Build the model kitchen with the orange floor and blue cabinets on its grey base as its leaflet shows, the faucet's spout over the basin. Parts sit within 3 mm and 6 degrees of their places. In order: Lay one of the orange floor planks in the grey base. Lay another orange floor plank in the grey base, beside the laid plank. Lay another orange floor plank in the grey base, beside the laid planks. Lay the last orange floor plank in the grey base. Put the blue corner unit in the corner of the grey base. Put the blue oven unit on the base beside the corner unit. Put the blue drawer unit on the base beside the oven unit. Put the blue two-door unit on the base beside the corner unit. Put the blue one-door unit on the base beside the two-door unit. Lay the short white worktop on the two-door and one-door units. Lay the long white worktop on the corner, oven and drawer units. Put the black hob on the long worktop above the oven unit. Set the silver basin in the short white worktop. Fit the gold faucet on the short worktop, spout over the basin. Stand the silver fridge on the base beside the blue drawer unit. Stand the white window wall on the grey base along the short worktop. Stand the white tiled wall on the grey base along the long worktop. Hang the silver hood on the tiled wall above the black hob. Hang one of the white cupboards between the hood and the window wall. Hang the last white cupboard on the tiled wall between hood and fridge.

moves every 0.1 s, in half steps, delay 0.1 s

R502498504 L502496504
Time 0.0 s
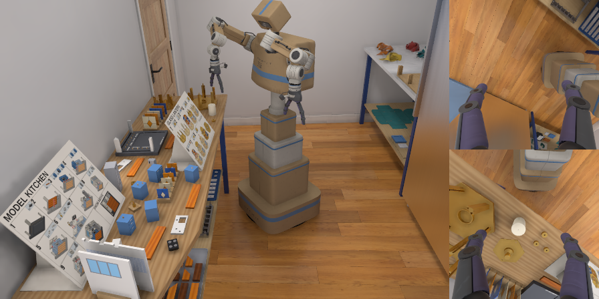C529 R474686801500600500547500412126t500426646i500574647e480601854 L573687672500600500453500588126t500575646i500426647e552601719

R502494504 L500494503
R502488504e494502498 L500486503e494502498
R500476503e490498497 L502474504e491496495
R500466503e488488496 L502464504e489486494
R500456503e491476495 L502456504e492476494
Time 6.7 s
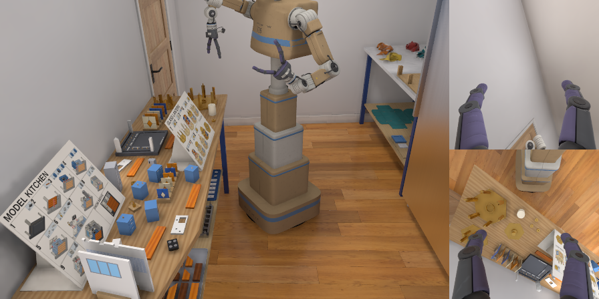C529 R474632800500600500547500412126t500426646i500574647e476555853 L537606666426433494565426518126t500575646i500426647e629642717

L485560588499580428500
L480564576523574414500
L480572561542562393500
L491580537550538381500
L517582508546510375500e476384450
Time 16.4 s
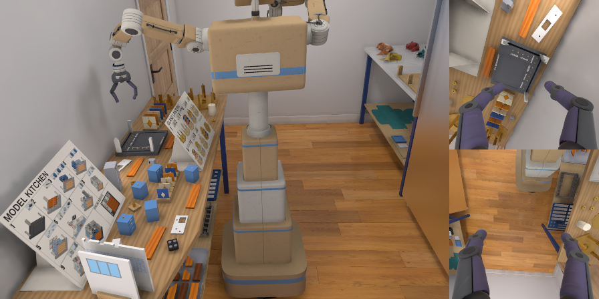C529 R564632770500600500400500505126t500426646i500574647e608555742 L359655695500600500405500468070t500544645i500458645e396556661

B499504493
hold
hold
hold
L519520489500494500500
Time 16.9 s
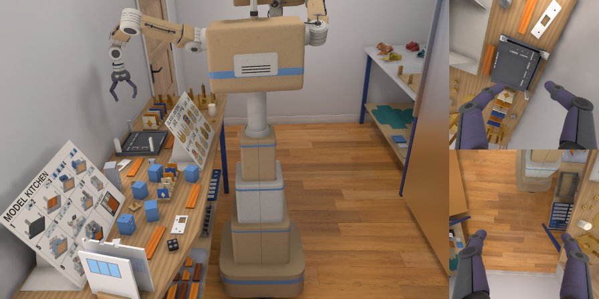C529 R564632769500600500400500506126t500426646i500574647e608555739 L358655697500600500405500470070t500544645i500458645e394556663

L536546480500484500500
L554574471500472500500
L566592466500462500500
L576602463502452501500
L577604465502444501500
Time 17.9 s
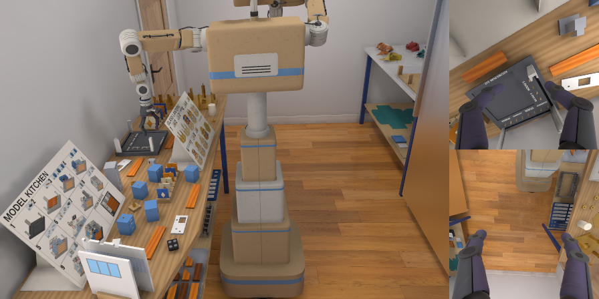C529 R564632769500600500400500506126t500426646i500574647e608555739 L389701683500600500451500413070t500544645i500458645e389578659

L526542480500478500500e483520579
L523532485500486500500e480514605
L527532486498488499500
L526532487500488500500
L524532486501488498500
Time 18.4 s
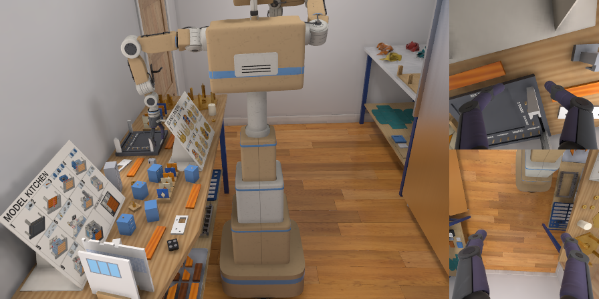C529 R564632769500600500400500506126t500426646i500574647e608555740 L396713680500600499468499405070t500544645i500458645e385586678

L524536486502488501500
L524538486502488501500
L518526491500492500500
L508508496
hold
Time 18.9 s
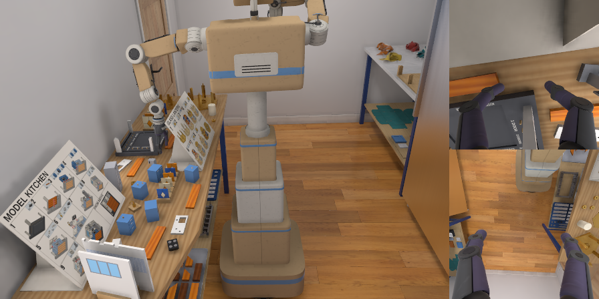C529 R564632769500600500400500506126t500426646i500574647e608555740 L401721677500600500477500403070t500544645i500458645e387598691

hold
hold
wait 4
L504494495
hold
hold
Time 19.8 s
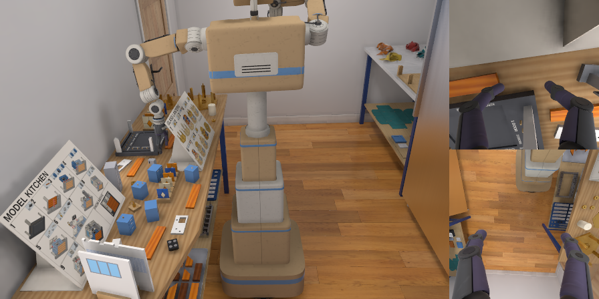C529 R564632769500600500400500506126t500426646i500574647e608555740 L401721677500600500477500403070t500544645i500458645e387598691

hold
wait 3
L501516498e505522504
L500534497e510538513
L500534497e510536510
L502524501
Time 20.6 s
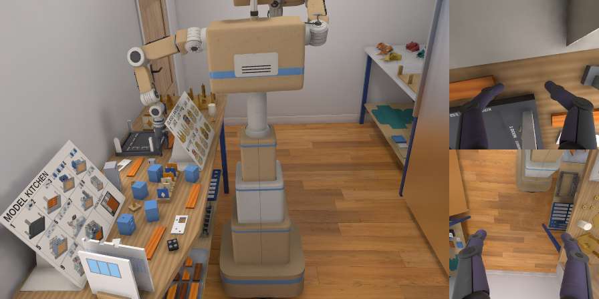C529 R564632769500600500400500506126t500426646i500574647e608555740 L401726677500600500477500403070t500544645i500458645e388602692

L504512508
L505502519
L506498533
L506498543i500498501e497490497
L507498552e497490497
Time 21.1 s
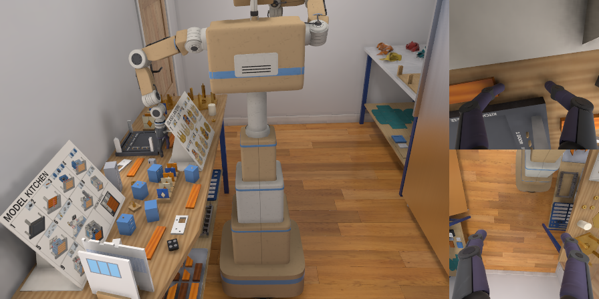C529 R564632769500600500400500506126t500426646i500574647e608555740 L402728682500600500477500403069t500544645i500458645e388605694

L506498553t500499499e499494502
L508498557i500497501
L506498559
L508498557
L508500557i500497500
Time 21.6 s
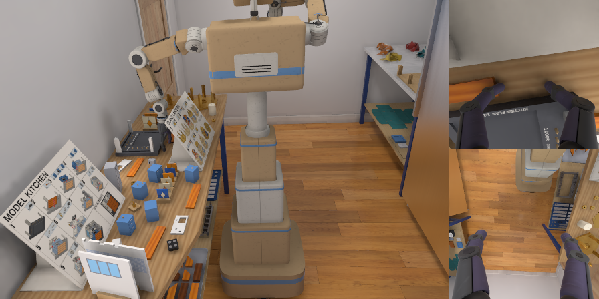C529 R564632769500600500400500506126t500426646i500574647e607555740 L403728697500600500477500403069t500543644i500458645e388603695

L507500555i500497500
L507500555i500496500
L506498546
L507496536i500495501
L505486517
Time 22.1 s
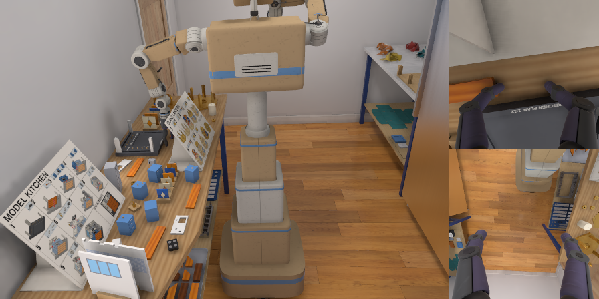C529 R564632769500600500400500506126t500426646i500574647e608555740 L404728711500600500477500403070t500543644i500457645e389604699

L502476501
L501472493i500501500
L501474493i500503499
hold
L503492497
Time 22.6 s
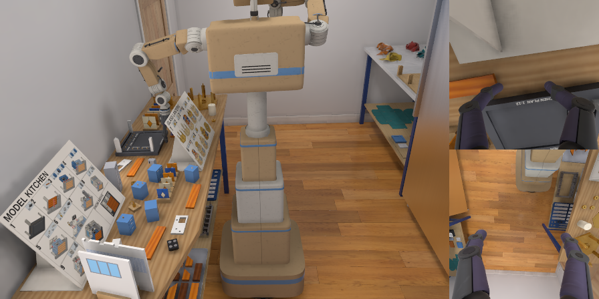C529 R564632769500600500400500506126t500426646i500574647e608555739 L404723712500600500477500403071t500543644i500456645e388601698

hold
hold
L503478518500518500500t500497497i500506492
L507458539500536500500t500491492i500512485
L511448560500558500500t500488486i500511487
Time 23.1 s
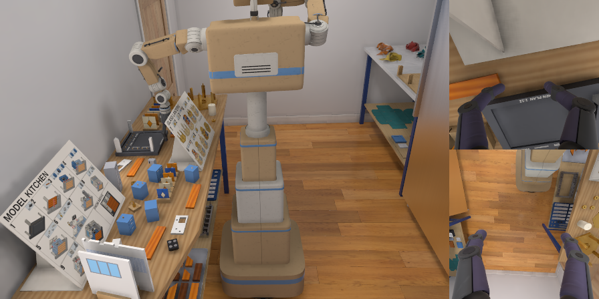C529 R564632769500600500400500506126t500426646i500574647e608555740 L404721714500600500469500405063t500541642i500462641e388600697

L513450570500574500500t500489494i500506501
L512458571500580500500t500503501i500501498
L513468570500580500500t500505502
L512484571500580500500t500503497e515508548
L514500573500582500500t500496494e524516563
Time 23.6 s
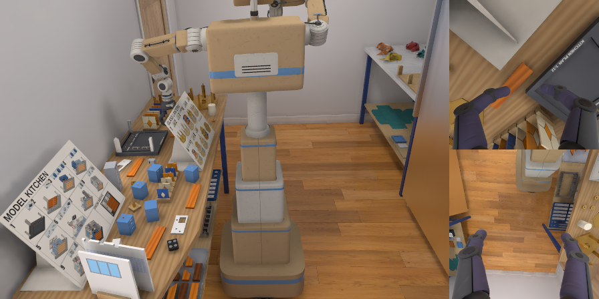C529 R564632769500600500400500506126t500426646i500574647e608555740 L407710732501600500417501444049t500536636i500470631e388597701

L512528568500582500500t500492494i500508497
L510552554502578501500t500497498i500500499
L508560532502560501500t500498500i500506498
L506550515502540501500t500502500i500496501
L502526501502518501500t500501500
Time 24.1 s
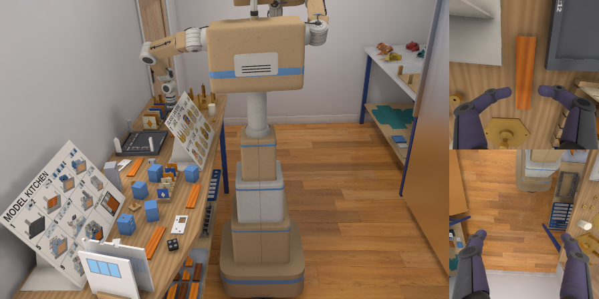C529 R564632769500600500400500506126t500426646i500574647e608555739 L409721746501600499400501504039t500530630i500474629e396604716

L503508497502506501500
hold
hold
hold
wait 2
L501514498
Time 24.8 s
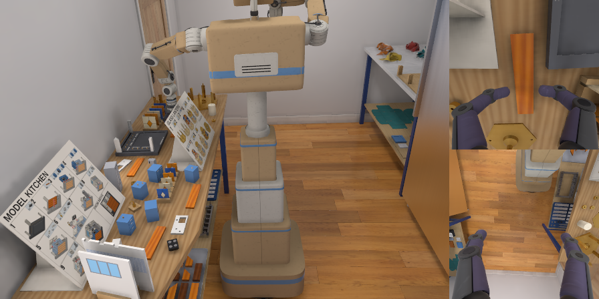C529 R564632769500600500400500506126t500426646i500574647e608555739 L409724747500600500400500509044t500531630i500470630e398607718

L501530498
L503534497
L501522498
L503510497
hold
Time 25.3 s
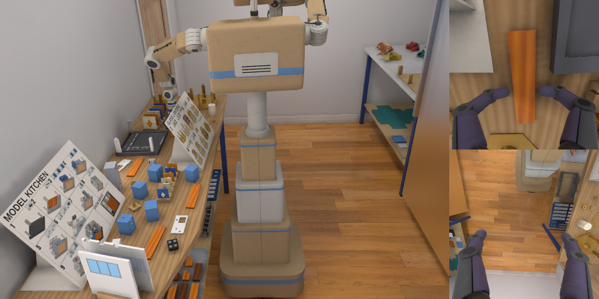C529 R564632769500600500400500506126t500426646i500574647e608555739 L409730747501600500400501509044t500531630i500470630e401612719

hold
Lt500492500i500506500
Lt500487500i500512500
Lt500489500
Lt500500499i500502499
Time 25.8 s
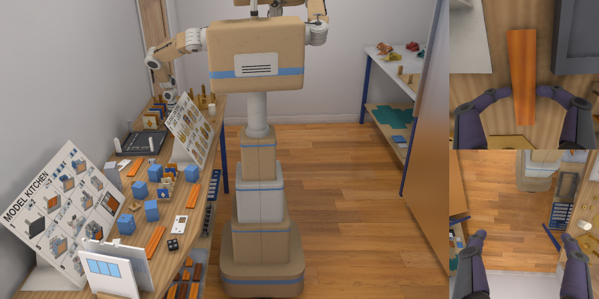C529 R564632769500600500400500506126t500426646i500574647e608555739 L409731747500600500400500509033t500524630i500475630e401612719

Lt500499497i500505497
Lt500498497
Lt500495498i500507497
Lt500494498i500508497
Lt500493498i500509497
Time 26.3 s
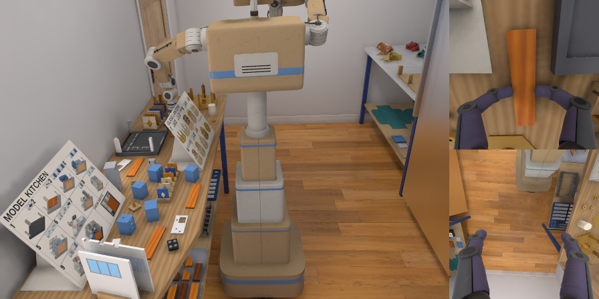C529 R564632769500600500400500506126t500426646i500574647e608555739 L409731747500600500400500509031t500524630i500476630e401612719

Lt500493497i500510496
Lt500492497i500511496
Li500512495
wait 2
L501486498
L501472496
L489458481
L477450461
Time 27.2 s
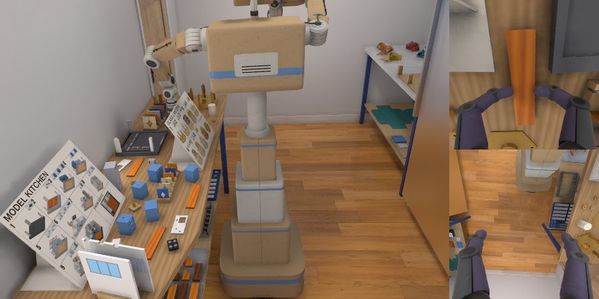C529 R564632769500600500400500506126t500426646i500574647e608555739 L409727746500600500400500509031t500523630i500476630e400610719

L457450435
L441454414
L421474403
L411494410499498502500
L397504430
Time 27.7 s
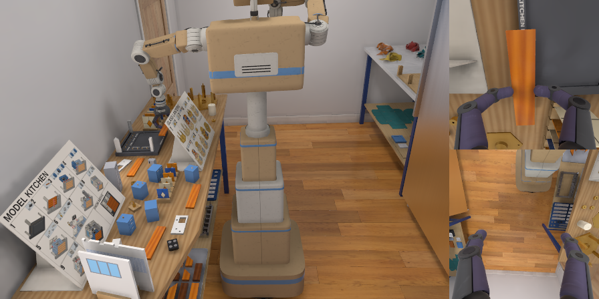C529 R564632768500600500400500506126t500426646i500574647e608555739 L394718727500600500400500509031t500523630i500476630e389599703

L388504451
L384504466
L389502475
L414504485
L445506492
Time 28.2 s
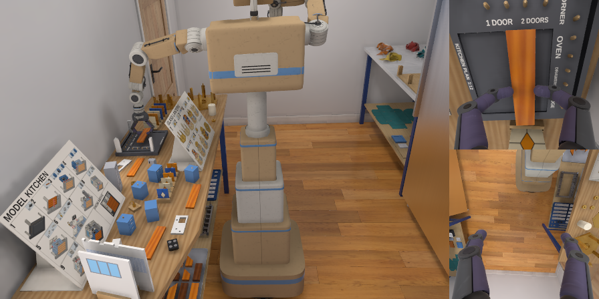C529 R564632769500600500400500506126t500426646i500574647e608555740 L365720717500600500400500508031t500523630i500476630e388600698

L474504497
hold
hold
L503496497
hold
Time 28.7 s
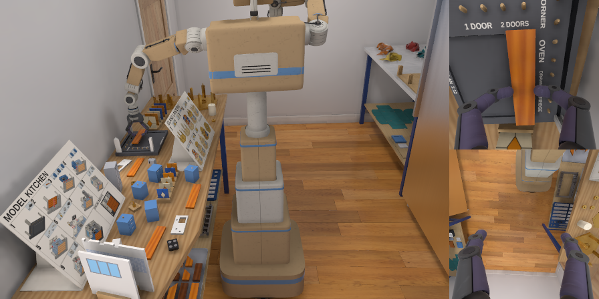C529 R564632769500600500400500506126t500426646i500574647e608555739 L360722717500600500400500508031t500523630i500476630e389604700

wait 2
L503500497497498500500
L501504496496498502500
L503508497
L503510497
L501506498500500500500
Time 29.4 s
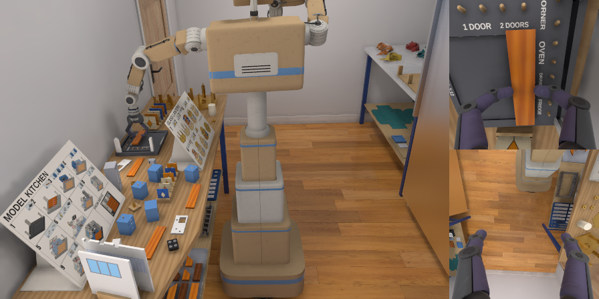C529 R564632769500600500400500506126t500426646i500574647e608555739 L360723716499600498400499507031t500523630i500476630e390606701

L497500497
L500502497
L503504497
L504502501
L505500504
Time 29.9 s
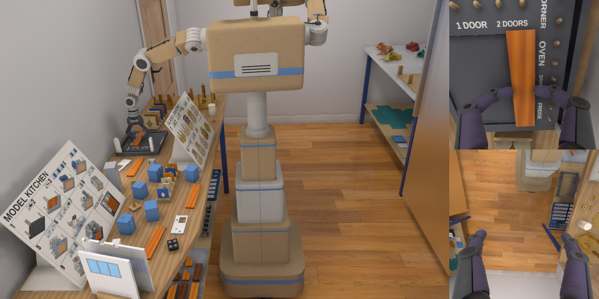C529 R564632769500600500400500506126t500426646i500574647e608555739 L359725716499600498400499507031t500523630i500476630e391608702

L505502504503500500500
L503504503506500499500t500494497i500510496
L501500498506500499500t500498499i500503499
Lt500501500i500499500
Lt500504500i500497500
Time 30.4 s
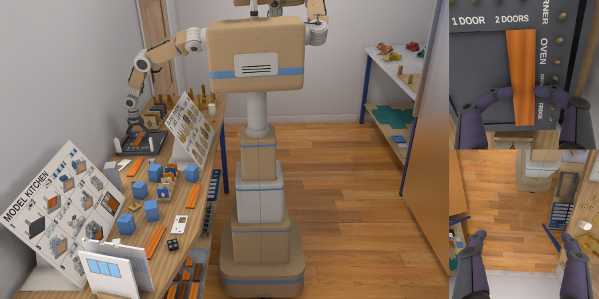C529 R564632769500600500400500506126t500426646i500574647e608555740 L359726717499600500400499507031t500523630i500476630e391609701

Lt500505500i500496500
hold
Lt500503500
hold
Lt500501500
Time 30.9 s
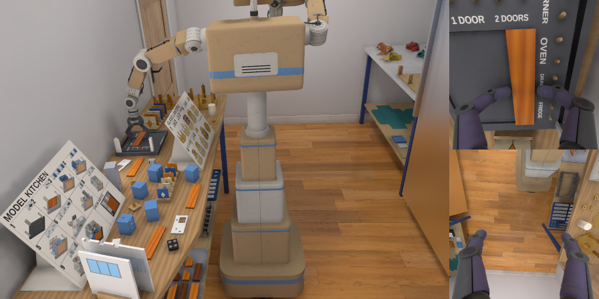C529 R564632769500600500400500506126t500426646i500574647e608555739 L359726717499600501400499507041t500529630i500472630e391609701

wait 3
L501486498
L502474494t500501500i500498500e493476502
L507464472
L511460448
L516458416t500501500
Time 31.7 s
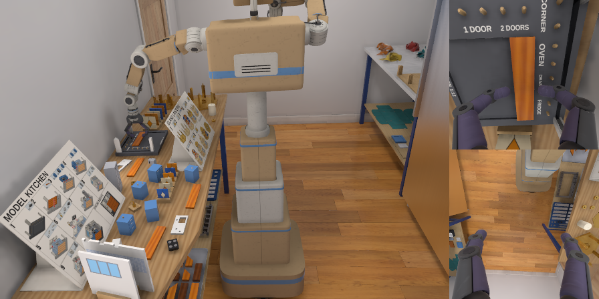C529 R564632769500600500400500506126t500426646i500574647e608555740 L360721714499600501400499507043t500530630i500470631e389604700

L518458394500502500500
L516460382
L512464376500504497500
L507480380500504497500
L504496377498504499500
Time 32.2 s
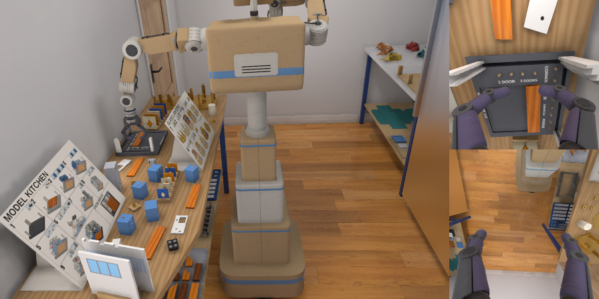C529 R564632769500600500400500506126t500426646i500574647e608555740 L363712686499600500400499509045t500531630i500470631e385589685

L507516380500504500500e506552505
L512528379501504498500e511576493
L521536381501502498500e517586473
L523536388500502500500
L522532418
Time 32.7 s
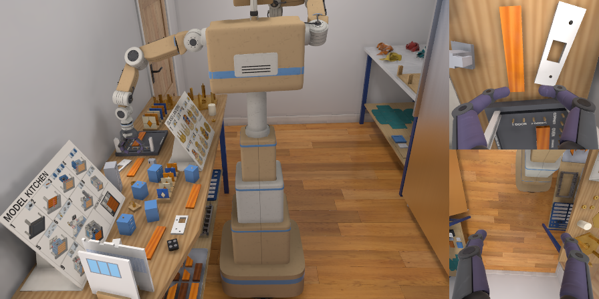C529 R564632769500600500400500506126t500426646i500574647e608555739 L366719656500600499401500512045t500531630i500470631e387602683

L516524449
L509512476
hold
L501498498
hold
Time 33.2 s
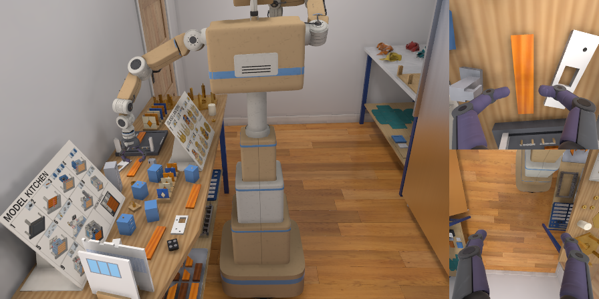C529 R564632769500600500400500506126t500426646i500574647e608555740 L368723646500600500401500513045t500531630i500470631e390612676

hold
hold
hold
hold
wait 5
L503516500
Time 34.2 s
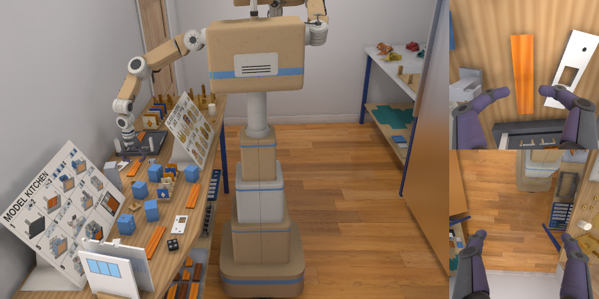C529 R564632769500600500400500506126t500426646i500574647e608555740 L368723646500600500401500513045t500531630i500470631e390612676

L502534501
L503536500
L501524498500498500500
L501512498
hold
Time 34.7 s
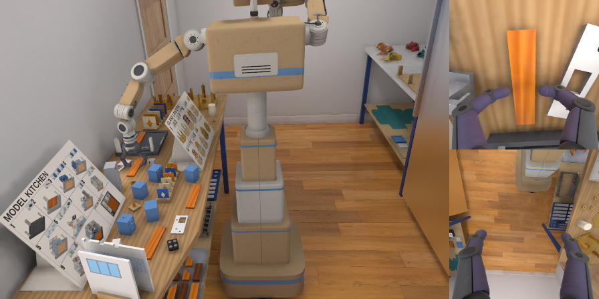C529 R564632769500600500400500506126t500426646i500574647e608555740 L368731647500600500401500512045t500531630i500470631e393618673

hold
Lt500492500i500506500
Lt500487500i500512500
Lt500491500i500509500
Lt500500499i500502499
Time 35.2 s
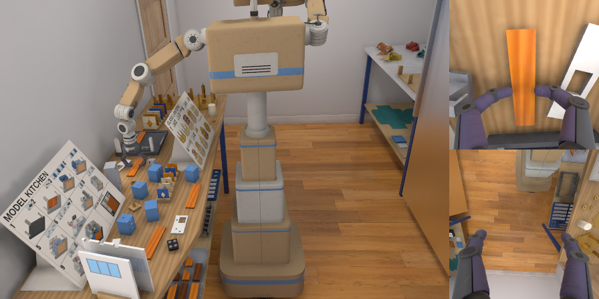C529 R564632769500600500400500506126t500426646i500574647e608555740 L368731647500600500401500512032t500523631i500475631e394619672

Lt500500497i500504497
Lt500498497i500505497
Lt500496499
Lt500495499i500505499
Li500506498
Lt500494498i500508497
